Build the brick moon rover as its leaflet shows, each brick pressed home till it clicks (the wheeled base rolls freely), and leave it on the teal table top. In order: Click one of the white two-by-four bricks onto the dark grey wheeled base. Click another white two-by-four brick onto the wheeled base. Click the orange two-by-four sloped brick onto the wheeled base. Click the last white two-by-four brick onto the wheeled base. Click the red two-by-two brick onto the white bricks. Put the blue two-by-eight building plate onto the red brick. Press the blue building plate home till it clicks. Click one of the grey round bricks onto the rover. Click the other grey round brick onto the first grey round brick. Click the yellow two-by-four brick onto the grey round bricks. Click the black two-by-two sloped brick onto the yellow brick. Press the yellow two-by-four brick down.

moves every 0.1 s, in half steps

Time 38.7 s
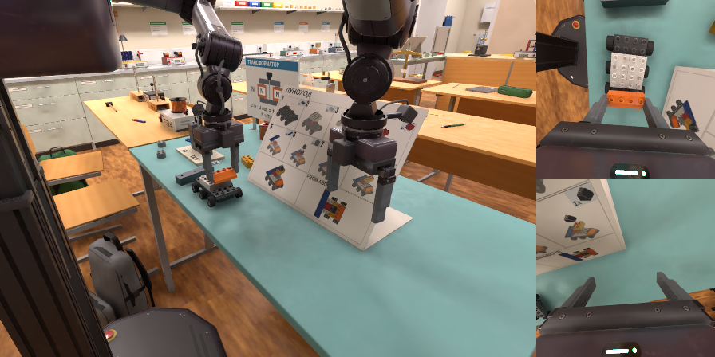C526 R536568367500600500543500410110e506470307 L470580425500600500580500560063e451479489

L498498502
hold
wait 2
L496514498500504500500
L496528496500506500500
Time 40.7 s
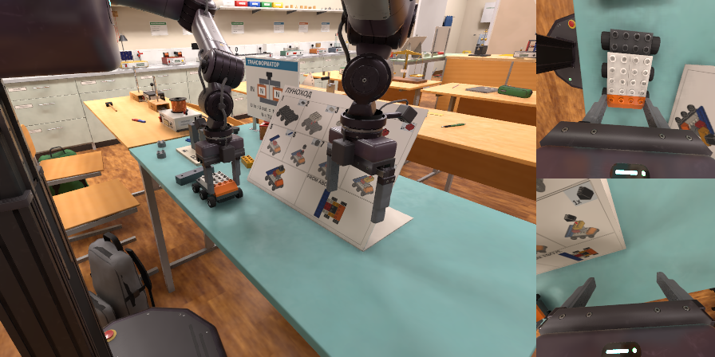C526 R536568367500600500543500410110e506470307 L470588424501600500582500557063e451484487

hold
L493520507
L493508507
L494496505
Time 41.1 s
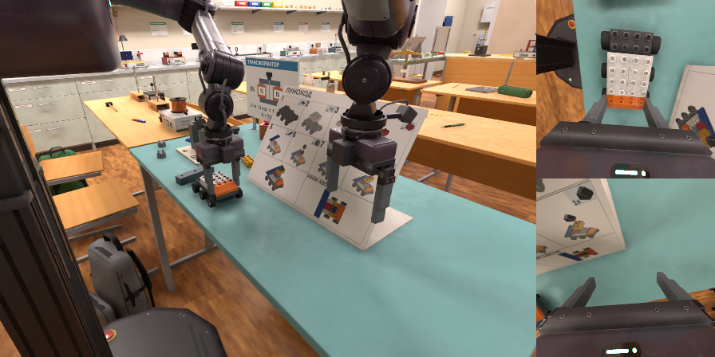C526 R536569367500600500543500410110e506470307 L469589424500600500582500557063e450485487

L496494502
hold
hold
hold
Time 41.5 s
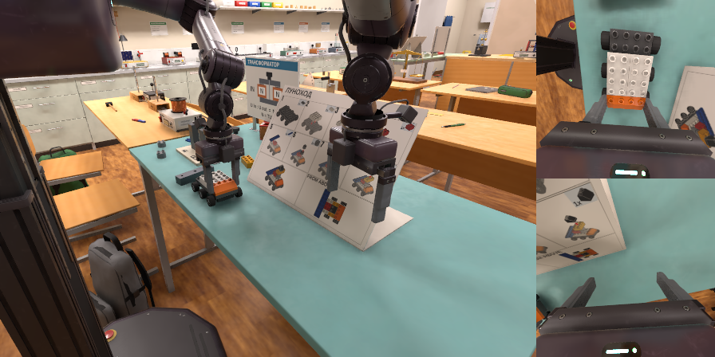C526 R536568367500600500543500410110e506470307 L469589424500600500582500557063e451485487

hold
L498498502500500500513
hold
hold
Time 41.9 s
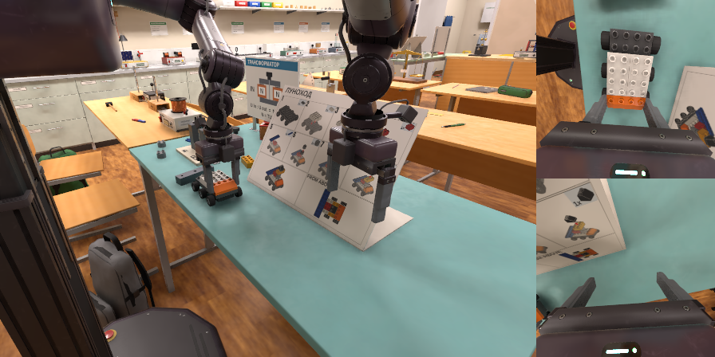C526 R536568367500600500543500410110e506470307 L469588424500600500582500557065e450484487

hold
hold
hold
L498496500
L498480500
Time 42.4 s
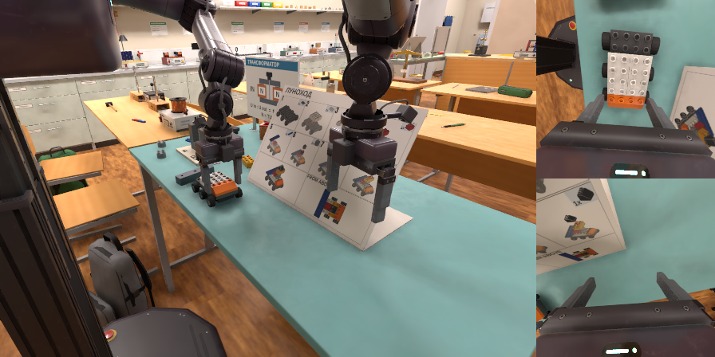C526 R536568367500600500543500410110e506470307 L469588424500600500582500557076e451484487

L498462504500498500500e501474510
L499444524500494500503e491460527
L499436550500488500500e473454547
L503456584500480500500
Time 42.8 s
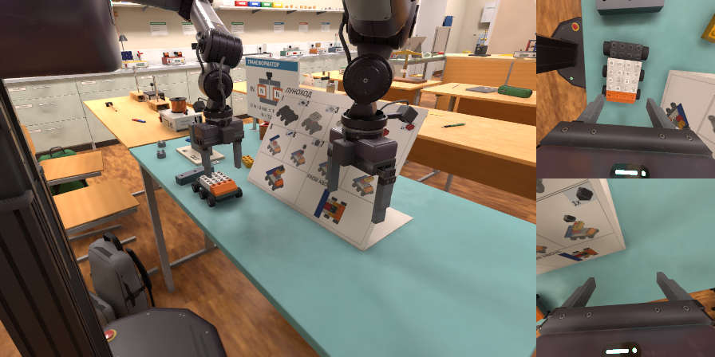C526 R536568367500600500543500410110e506470307 L470577430500600500579500561076e448476493

L504482612500472500500
L505496622500470500500
R498498500 L505500624500470500500
L505500624500470500500e428482546
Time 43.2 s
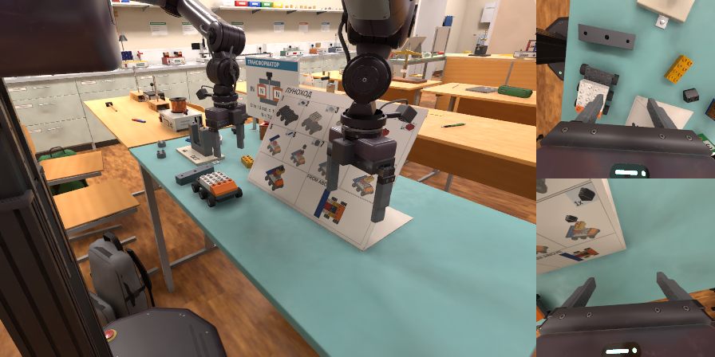C526 R536568367500600500543500410110e506470307 L471574456500600500564500577079e431472508

L505500622500470500500
L499498623500470500500
L489500622500470500500
L481500621502470500500
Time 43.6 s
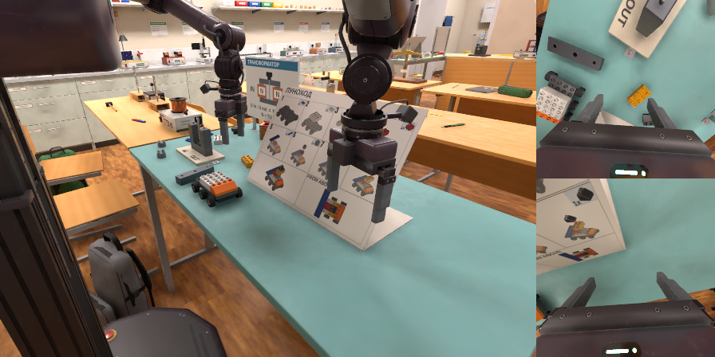C526 R536568367500600500543500410110e506470307 L471575483500600499544501590079e415470516

L471498620502470500500e441492516
L462498617500470500500e441492512
Re502506504 L454500614500470500500e439494509
L450500612502470500500e444494506
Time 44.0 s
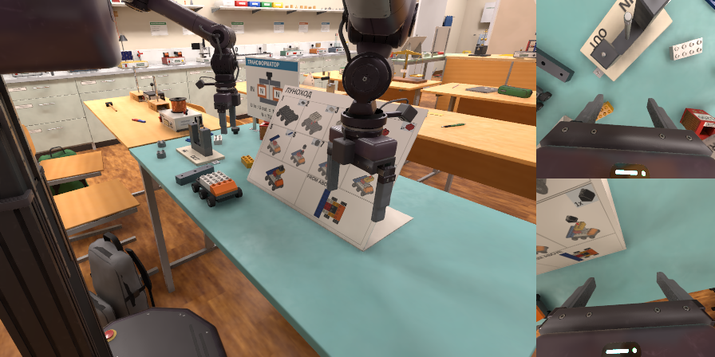C526 R536568368500600500543500410110e506470307 L463575510500600499522501598079e400468519

L449498610502470500500e452498503
L450498612500470500500
L451504608500470500500
L457524591502474500500
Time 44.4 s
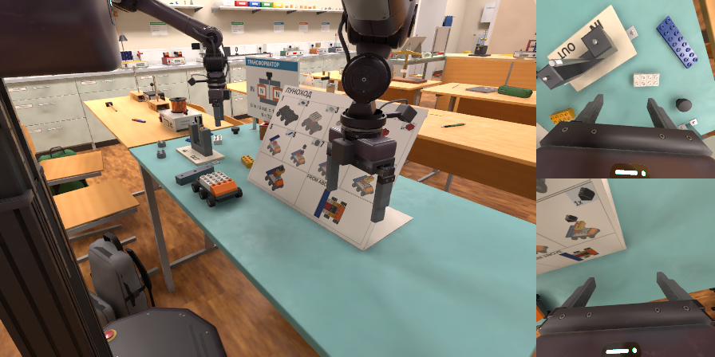C526 R536568367500600500543500410110e506470306 L452575535500600499498501600079e390468520

L467544570502480500500
L482548540
L495540513500496500500
L498522498
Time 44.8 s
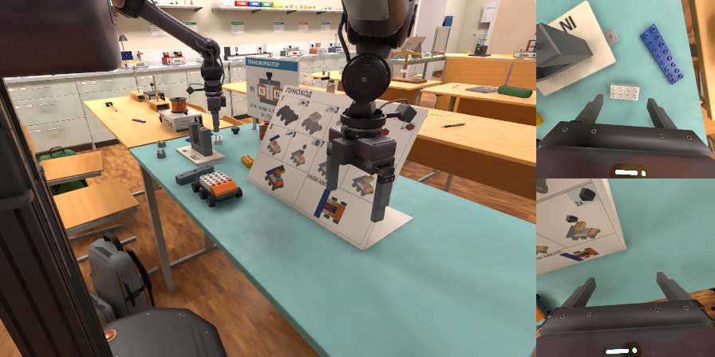C526 R536568368500600500543500410110e506470307 L448585546500600499488501599079e393472519

L498504496502500500500
hold
hold
hold
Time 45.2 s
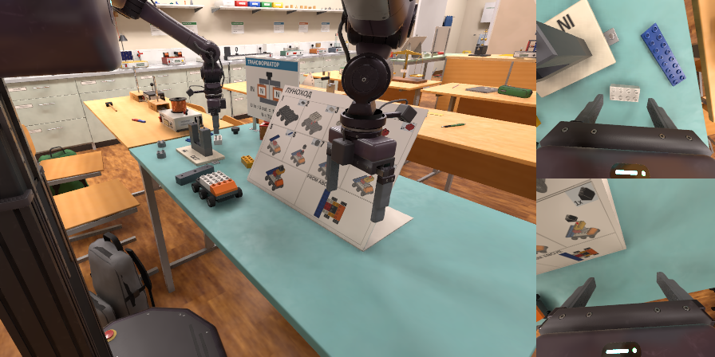C526 R536568367500600500543500410110e506470306 L448586546500600500488500599079e393472519

hold
L502498496
hold
hold
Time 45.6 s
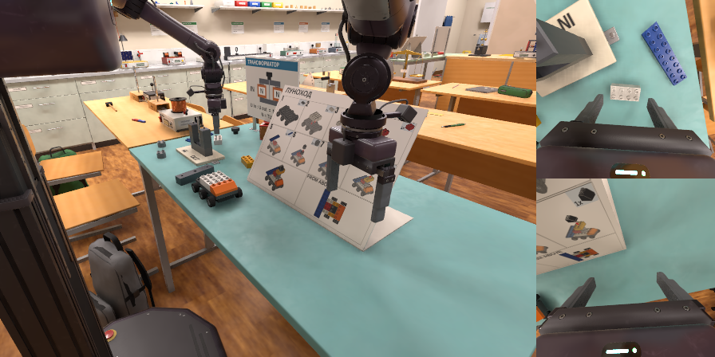C526 R536568368500600500543500410110e506470306 L448586545500600500488500599079e393472519

hold
L500508498
L500520496
L498532496
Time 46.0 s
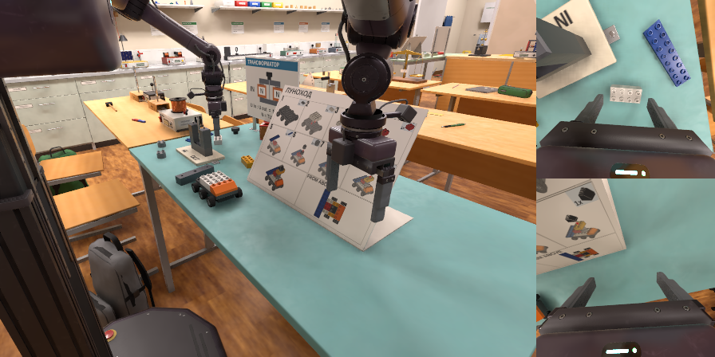C526 R536568367500600500543500410110e506470306 L448589545500600500488500599079e394473519

L498538498e530514497
L500534498
L500522498500500500460
L496512498500500500460
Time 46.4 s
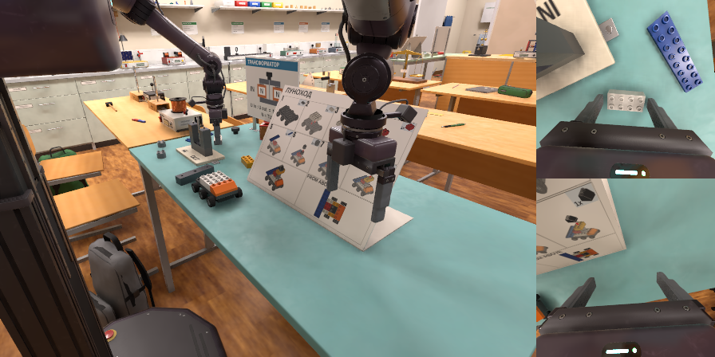C526 R536568368500600500543500410110e506470306 L448596545500600500488500599079e398476519

L498502498500500500460
hold
L500496498500500500460
L500498498502500500490
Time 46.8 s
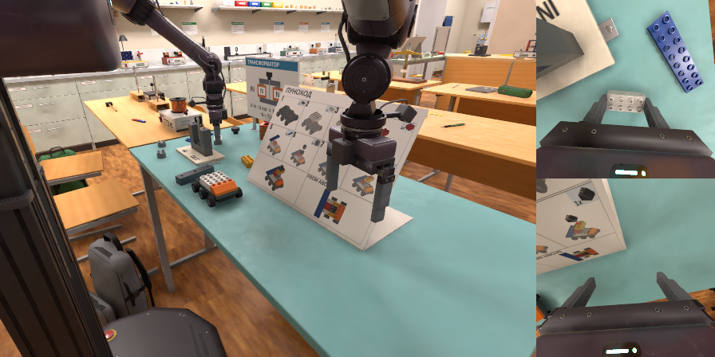C526 R536568367500600500543500410110e506470306 L448596545500600500488500599063e399477518

L498496498502500500490
L498480498500500500490
L500460498
L498436498
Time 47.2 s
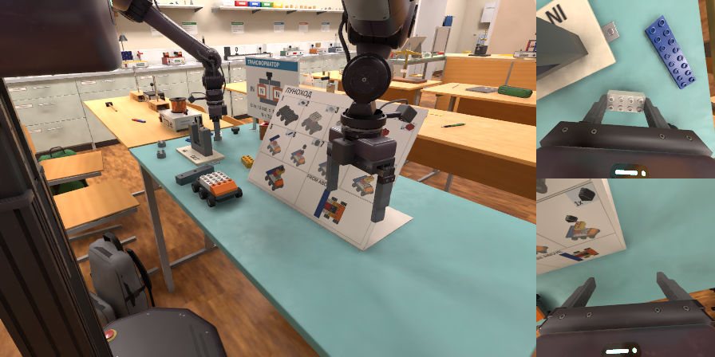C526 R536568368500600500543500410110e506470306 L448590545500600500488500599063e396475519

L499416494500502500500
L507406473500508500500
L517410448500516500500
L528436421500524500500
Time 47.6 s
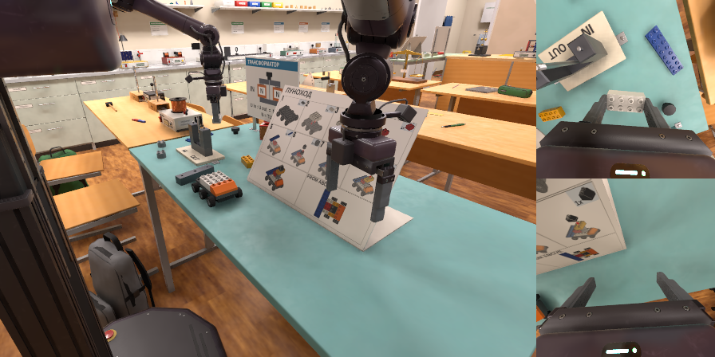C526 R536568367500600500543500410110e506470306 L451571537501600501497499600063e387468520

L538464399498530502500e520486502
L541486391498532502500e540490502
L541496391500534500500e544496499
L534500390500534500500e550498499
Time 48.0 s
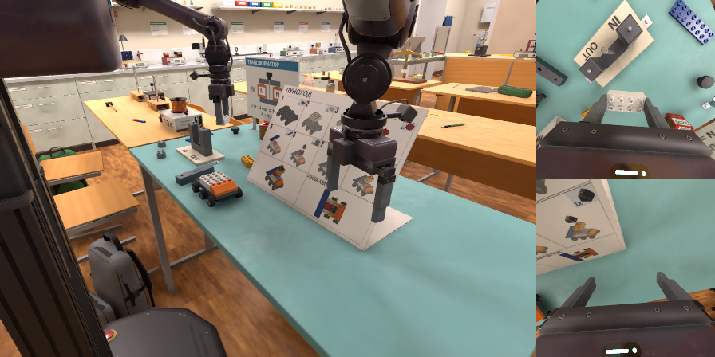C526 R536568367500600500543500410110e506470307 L460568513500600501523499597063e393466520

L530498386498534500500
L520498383498536500500
L508498385500536500500
L496498384500534498500e553502488
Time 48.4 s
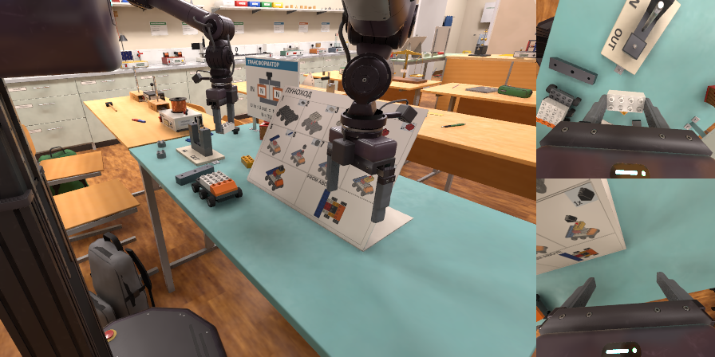C526 R536568367500600500543500410110e506470306 L464568488500600500548500588063e404466519

L486500385500534500500e555500490
L482498387500534500500e561506483
L478500386498534500500e564512479
L474502386498534500500e572510474
